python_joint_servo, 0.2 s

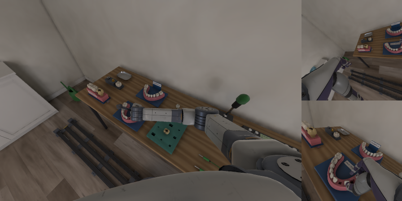R joints 50 17 -82 91 12 -73 109, 558 32 110, 12 33 -94, 93 -36 -1, 13, tips 15 27 124, 15 67 126, 6 43 74, -10 40 66, -21 39 59. L joints -26 76 69 123 87 -98 20, 372 457 498, 0 0 -100, -100 0 0, 96, tips 15 12 123, 21 -106 124, 4 -106 125, -13 -107 122, -28 -104 102. Torso joints 796. Base. Head -11 50. Camera 126 -15 744, 64 -12 -76, -19 -98 0
right.servo_j([0.865, 0.301, -1.433, 1.594, 0.205, -1.275, 1.896])
right.gripper.move(0.013)
right.move_thumb(0.015, 0.027, 0.124)
right.move_index(0.015, 0.067, 0.126)
right.move_middle(0.006, 0.043, 0.074)
right.move_ring(-0.010, 0.040, 0.066)
right.move_little(-0.021, 0.039, 0.059)
left.servo_j([-0.462, 1.327, 1.206, 2.139, 1.527, -1.702, 0.341])
left.gripper.move(0.096)
left.move_thumb(0.015, 0.012, 0.123)
left.move_index(0.021, -0.106, 0.124)
left.move_middle(0.004, -0.106, 0.125)
left.move_ring(-0.013, -0.107, 0.122)
left.move_little(-0.028, -0.104, 0.102)
torso.move(0.796)
base.move(0.000, 0.000, 0.000)
head.move(-0.193, 0.867)

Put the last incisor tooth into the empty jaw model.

right.servo_j([0.960, 0.333, -1.490, 1.589, 0.365, -1.165, 1.616])
right.move_index(0.015, 0.067, 0.125)
right.move_ring(-0.010, 0.041, 0.066)
right.move_little(-0.022, 0.039, 0.059)
left.servo_j([-0.462, 1.326, 1.206, 2.139, 1.527, -1.702, 0.341])
base.move(0.000, 0.000, 0.001)
head.move(-0.192, 0.866)
